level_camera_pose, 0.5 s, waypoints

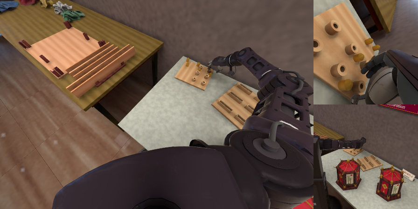R 375 505 528, 19 95 24, -78 0 63, 40, tips 13 13 104, 20 65 105, 6 66 105, -8 34 55, -18 33 50. Base. Camera 580, 0 88 47, 100 0 0
R594626382519595524422500563040t500500500i500500500m500500500r500500500l500500500 B500500500

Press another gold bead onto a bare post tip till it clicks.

R594635382520595524423500563023t500509500i500490500m500492500r500499501
